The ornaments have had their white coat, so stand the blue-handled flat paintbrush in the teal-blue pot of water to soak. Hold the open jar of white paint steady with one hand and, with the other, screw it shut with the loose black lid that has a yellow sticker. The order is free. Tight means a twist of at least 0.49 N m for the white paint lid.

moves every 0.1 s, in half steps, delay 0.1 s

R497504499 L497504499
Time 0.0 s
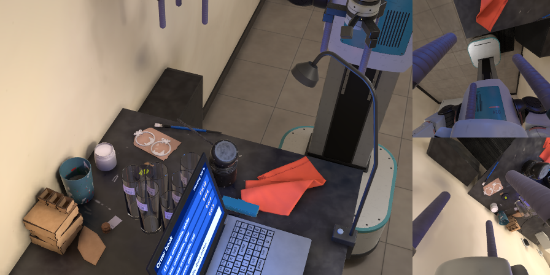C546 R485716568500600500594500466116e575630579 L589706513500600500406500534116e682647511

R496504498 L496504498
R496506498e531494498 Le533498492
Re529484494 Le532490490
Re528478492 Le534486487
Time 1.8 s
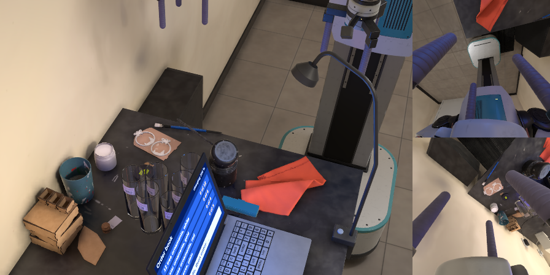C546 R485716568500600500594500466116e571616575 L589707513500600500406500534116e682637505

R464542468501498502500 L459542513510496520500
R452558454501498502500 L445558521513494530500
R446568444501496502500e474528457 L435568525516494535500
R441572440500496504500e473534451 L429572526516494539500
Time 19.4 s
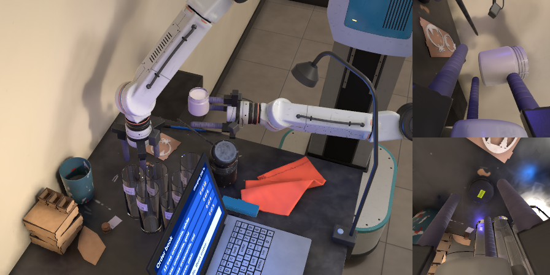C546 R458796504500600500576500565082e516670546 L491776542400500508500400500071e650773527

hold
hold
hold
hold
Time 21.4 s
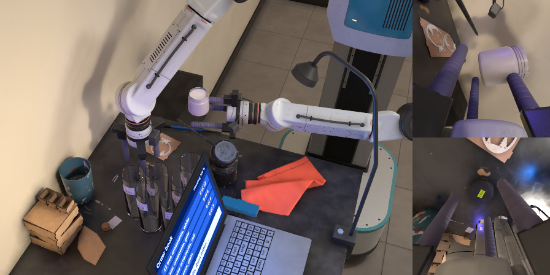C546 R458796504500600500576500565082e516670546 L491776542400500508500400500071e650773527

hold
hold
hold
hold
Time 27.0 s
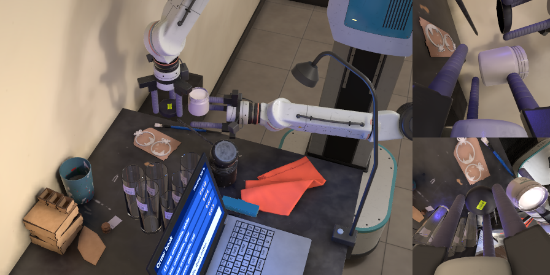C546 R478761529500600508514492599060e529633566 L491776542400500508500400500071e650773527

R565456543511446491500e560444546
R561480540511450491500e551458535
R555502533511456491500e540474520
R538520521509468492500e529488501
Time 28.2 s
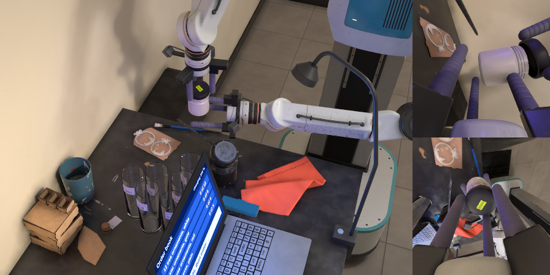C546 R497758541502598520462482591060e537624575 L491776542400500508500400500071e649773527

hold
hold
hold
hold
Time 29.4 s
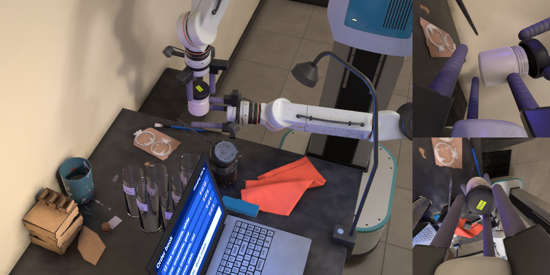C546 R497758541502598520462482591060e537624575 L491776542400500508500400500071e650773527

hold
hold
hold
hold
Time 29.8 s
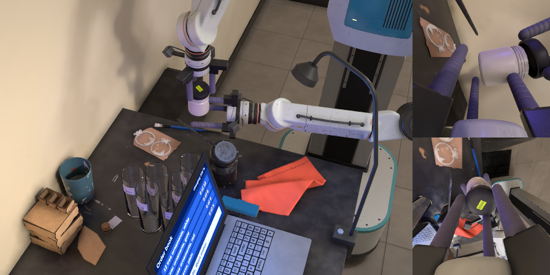C546 R497758541502598520462482591060e537624575 L491776542400500508500400500071e650773527

hold
hold
hold
hold
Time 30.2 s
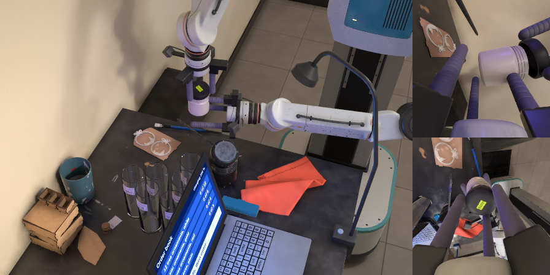C546 R497758541502598520462482591060e537624575 L491776542400500508500400500071e649773527

hold
hold
hold
hold
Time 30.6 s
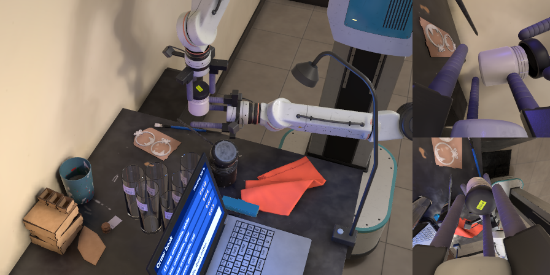C546 R497758541502598520462482591060e537624575 L491776542400500508500400500071e649773527

hold
hold
hold
hold
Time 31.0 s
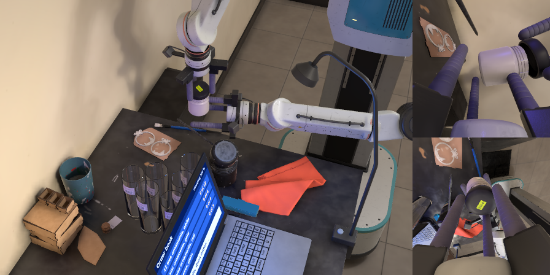C546 R497758541502598520462482591060e537624575 L491776542400500508500400500071e649773527

hold
hold
hold
hold
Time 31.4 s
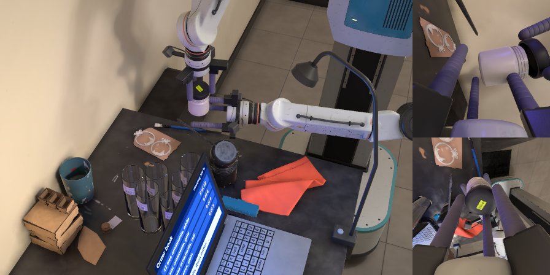C546 R497758541502598520462482591060e537624575 L491776542400500508500400500071e650773527

hold
hold
hold
hold
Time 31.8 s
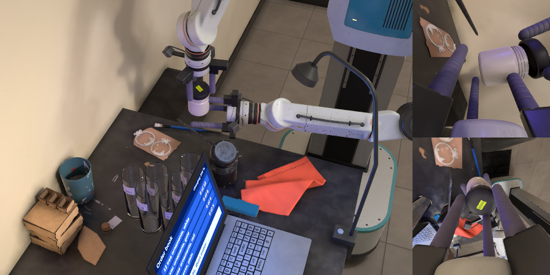C546 R497758541502598520462482591060e537624575 L491776542400500508500400500071e650773527

hold
hold
hold
hold
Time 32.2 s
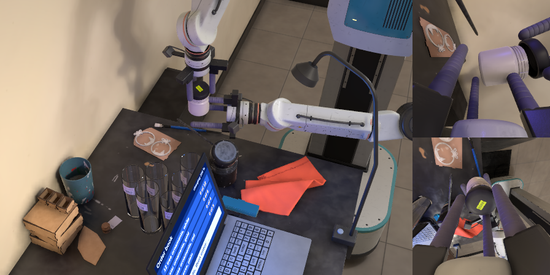C546 R497758541502598520462482591060e537624575 L491776542400500508500400500071e650773527

hold
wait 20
R495510499
R492516498
R493514497
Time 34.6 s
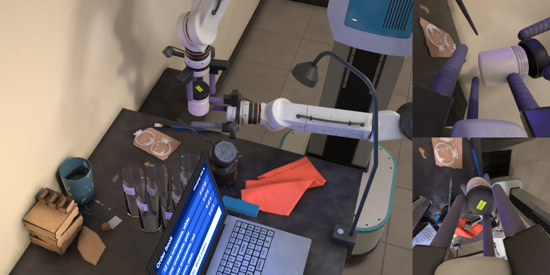C546 R497758541502598520462482591060e537624574 L491776542400500508500400500071e649773527

R497510499
R499508503
R499506505
R497504507
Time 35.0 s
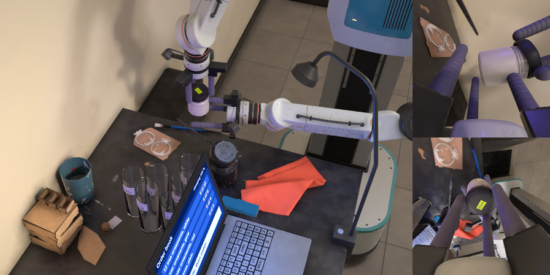C546 R496760541502598520462482591060e536625574 L491777542400500508500400500071e650773527

R498504508
R497506507496500500500
R498508504487500501500
R495510503484498500500
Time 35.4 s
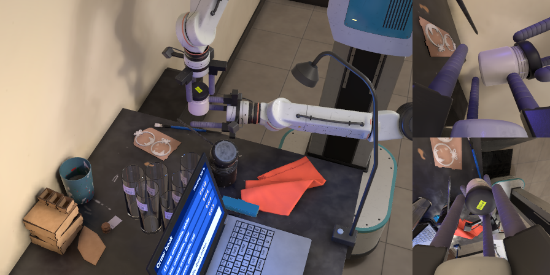C546 R497760542502598518463484591060e535624576 L491777542400500508500400501071e649773528

R495510503484498500500
R497512502483500503500
R498512501485498502500
R497510499493484500500
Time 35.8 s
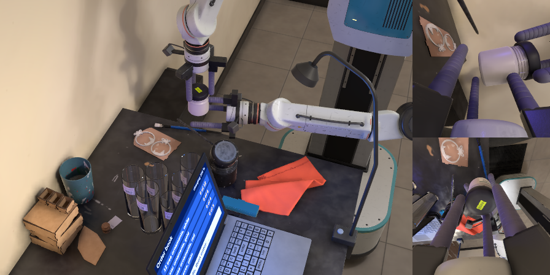C546 R496761542501600503462497593060e532621585 L491777542400500509500400501071e649773528

R496508500498470501500
R496508498501458502500
R497508499500452500500e505494509
R497508499500450500500e502496511
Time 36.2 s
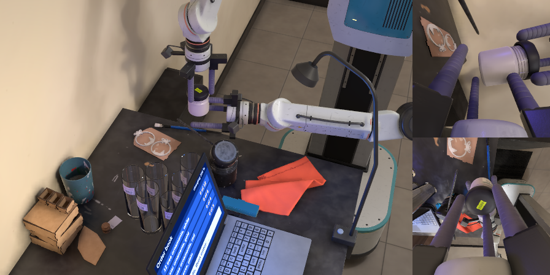C546 R496761542500600500445500583060e528622590 L491777542400501508500400501071e650773528

R496508498500452500500e493500520
R496510498500470500500e498498513
Re512492500
hold
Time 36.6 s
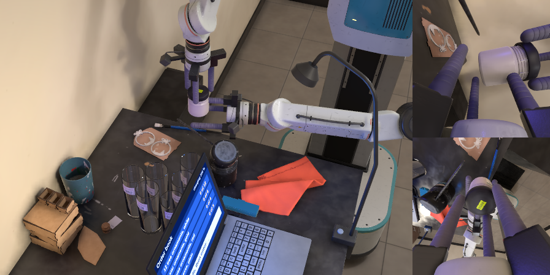C546 R496761541501600500422501562060e524623595 L491777542400501508499400500071e649773528

R497508499501498502500
hold
hold
R495510499
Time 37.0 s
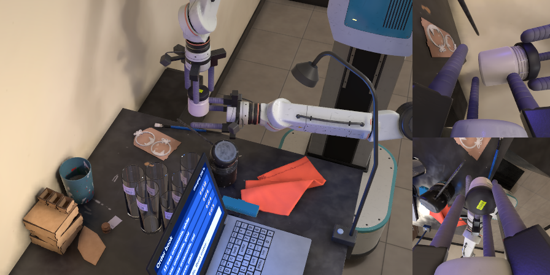C546 R497761541501600500421501562060e524623595 L491777542400500508500400500071e650773528

hold
hold
hold
R496510500
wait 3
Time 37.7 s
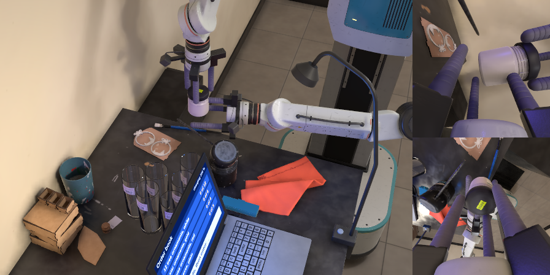C546 R497761541501600500421501562060e523623595 L491777542400500508500400500071e649773528

hold
hold
hold
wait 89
R497500499501520502500
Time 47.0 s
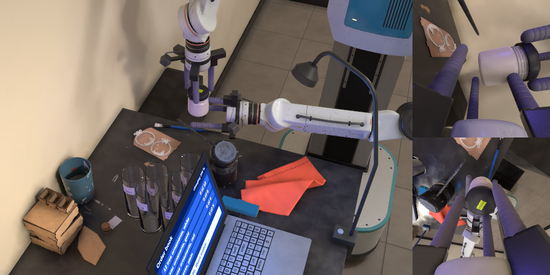C546 R497761541501600500421501561060e523623595 L491777542400500508500400500071e649773528

R499492498502540503500
R500490496513548502500
R499492494522550501500
R496498493527546502500
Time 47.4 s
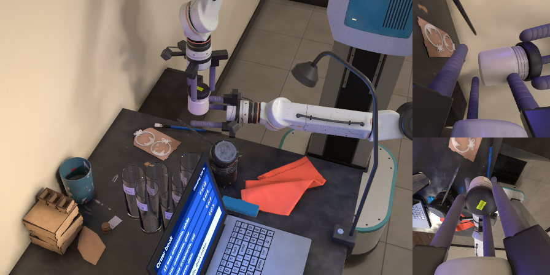C546 R497759542500600504439497579060e529621590 L491776542400500508500400500071e649773527

R497504495527536502500
R498508497516520500500
R497510499504506500500
R496510500
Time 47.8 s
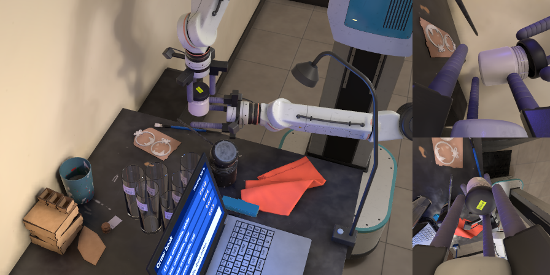C546 R497759540502598521462481591060e535624575 L491776542400500508500400500071e649773527

R497510502
R498508501
R498506504
R497504507
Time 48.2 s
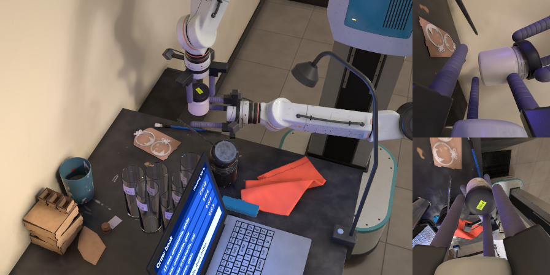C546 R497760541502598521462481591060e535625575 L491776542400500508500400500071e649773527

R497502507
R496504505493500500500
R497506502487500501500
R497508502484500500500
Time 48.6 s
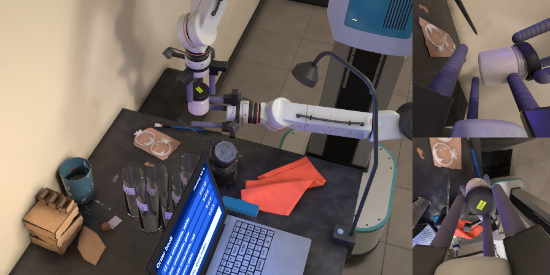C546 R497760542502598518462484591060e534624577 L491776542400500509500400501071e649772527

R498508501482500501500e516480530
R497508499482498501500
R497508499485496502500
R497508499491484501500
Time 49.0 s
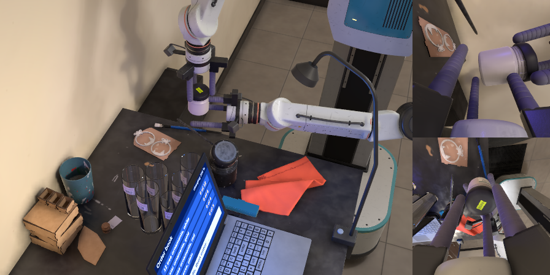C546 R497761542500600504462496593060e532621585 L491776542400500509500400501071e649773527

R496506498497470499500
R496504498502458499500
R498504497502452499500
R498504497500450500500
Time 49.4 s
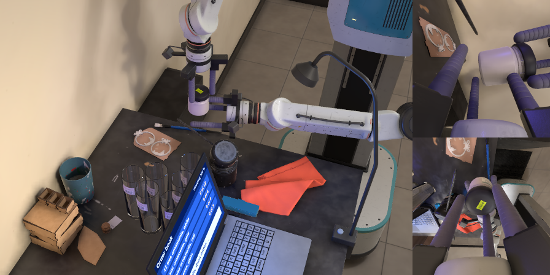C546 R497762542500600500444500583060e528622590 L491776542400500508500400501071e649773527

R496504498500452500500e502494515
R496504498499470498500
hold
R496504498500498500500
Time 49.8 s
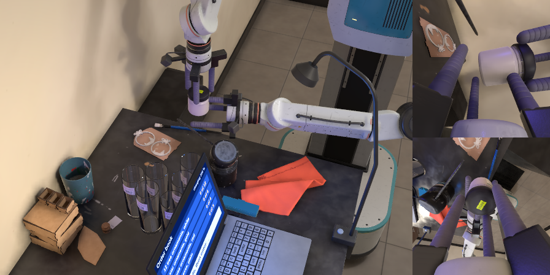C546 R497762542500600500422500562060e523623594 L491776542400500508500400500071e649772527

hold
hold
hold
hold
R497508499
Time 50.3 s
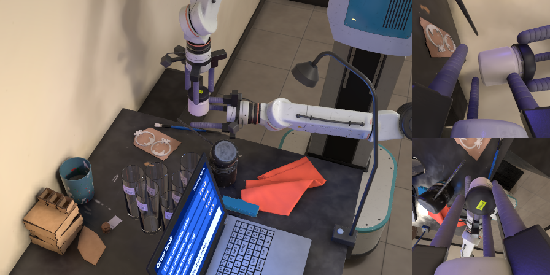C546 R497762542500600500421500561060e523623594 L491777542400501508500400500071e649772527

R499512498
hold
R499506498500504500500
R497506499500520500500
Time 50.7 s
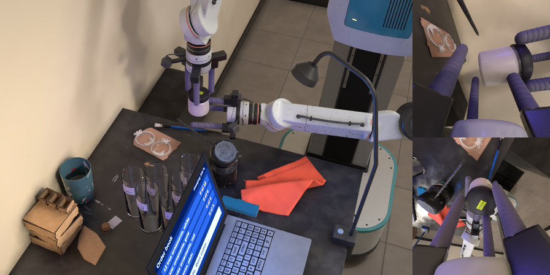C546 R497763541500600500421500562060e523623594 L491777542400500508500400500071e650773527

R497506499500540500500
R496506498500570500500
R498506497500594500500e568484446
R499506498500604500500
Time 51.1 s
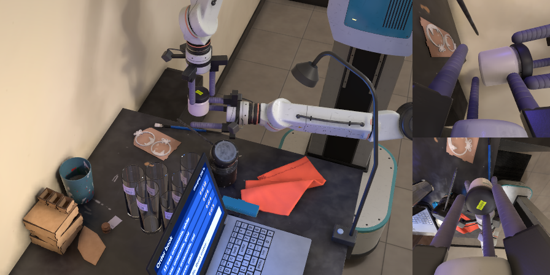C546 R497763542500600500452500588060e527622590 L491777542400501508500400500071e649772527

R499506498500606500500
R497508499500608500500e571494443
R497508499500606500500e574496444
R498506497500606500500e571500448
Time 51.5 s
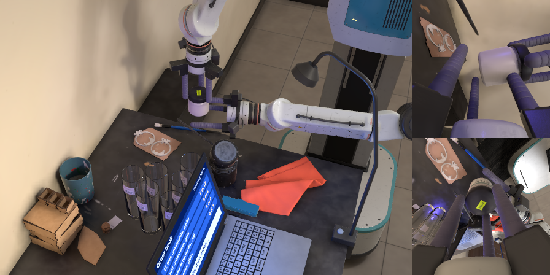C546 R497763542500600500531500595060e537622579 L491777542400501509500400501071e649772527

R498506497500606500500
R497508499500606500500
R497508499500606500500e571510451
R496508498500604500500e573512451
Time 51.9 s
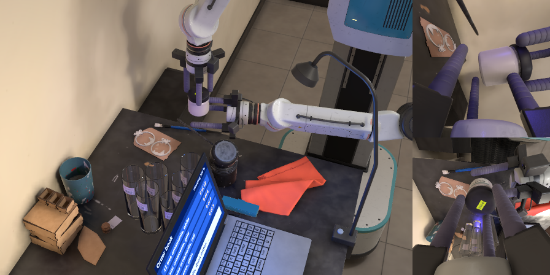C546 R497763542500600500590500544060e546623569 L491777542400500509500400500071e649772527

R498508497500602500500e569514456
R498506497500600500500
R497506499500598500500
R497508499500594500500
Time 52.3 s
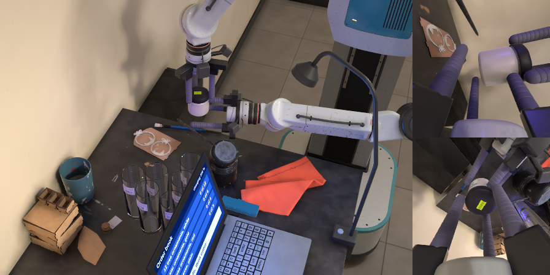C546 R497763541500600500595500468060e555627560 L491777542400500508500400500071e649772527

R496508498500592500500e561518466
R498508497500590500500e563522465
R498508497500586500500e564524466
R499508498500586500500e560522471
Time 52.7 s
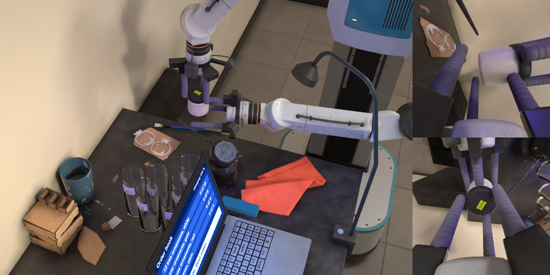C546 R497763541500600500553500415060e561632553 L491777542400501508499400500071e649772527

R497506499500586500500e553516480
R497506499500584500500
R497508499502584499500
R498508497502584499500e547514486
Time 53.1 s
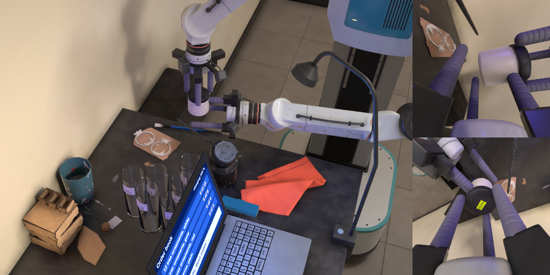C546 R497763542500600500491500400060e566636547 L491777542400501508500400500071e649772527

R498506497500582500500e547514486
R499508498500578500500
R497506499500576500500
R497506499500576500500
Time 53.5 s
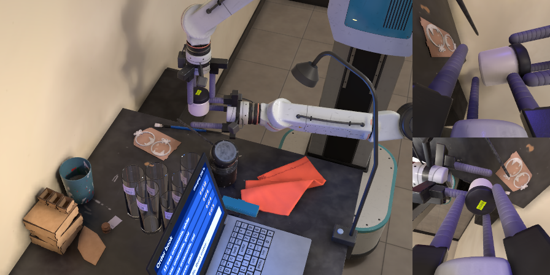C546 R497763541500600500435500424060e569640544 L491777542400500509500400500071e649772527

R497508499500574500500e531496505
R499508498502572499500e523488512
R498506497502574499500
R498506497500574500500
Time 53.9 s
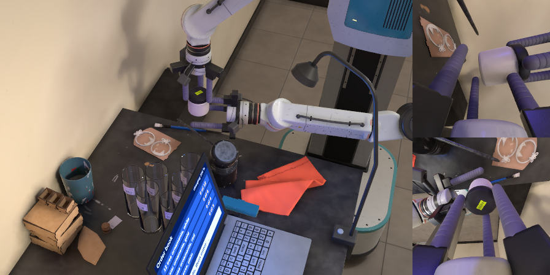C546 R497764542500600500405500470060e568639545 L491777542400500508500400500071e649773527

R499506498500574500500
R497506499500574500500e526492505
R497508499500576500500
R497508499500580500500
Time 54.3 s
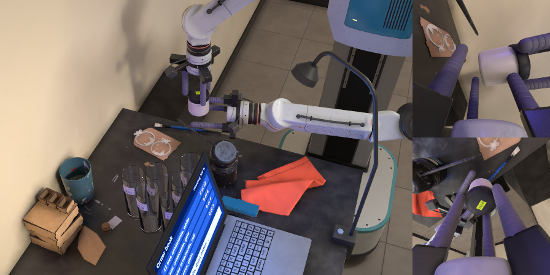C546 R497763542500600500403500526060e569640544 L491777542400500509500400500071e649773527

R498506497500576500500
R498506497500564500500e522486513
R498508497500546500500e512478521
R496506500499528498500
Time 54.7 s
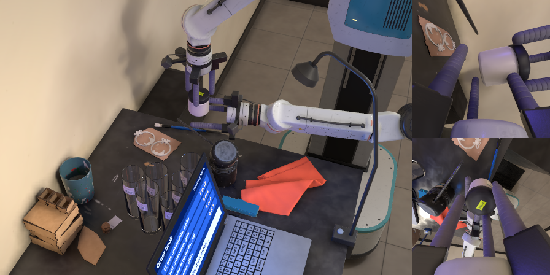C546 R497764542500600501425499566060e568639545 L492777542401500513500400500071e649772526

hold
R496506498500516500500
hold
hold
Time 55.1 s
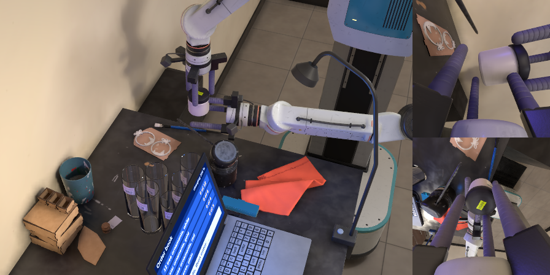C546 R497764542500600500427500569060e567637546 L492777542401500514500400500072e649770524

hold
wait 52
L495502496500488500529
hold
hold
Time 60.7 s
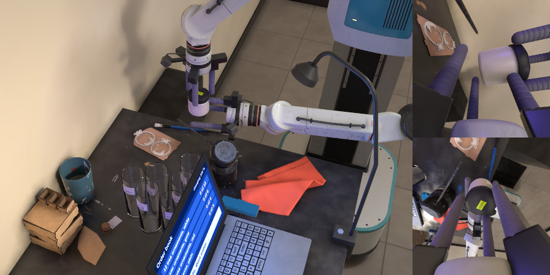C546 R497764542500600500428500569060e567638546 L492777542401500514500400500072e649770524

hold
hold
L497506499
L502506499
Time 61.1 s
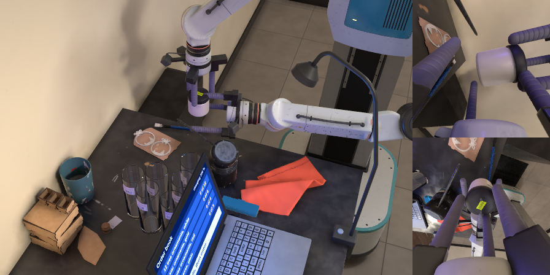C546 R497764542500600500432500573060e567638546 L491776542400500509500400500101e649772527

L512506497
R496500498 L527506495
R496494498500498500500e527484514 L542504496
R488488496500488500500e514472524 L556504492
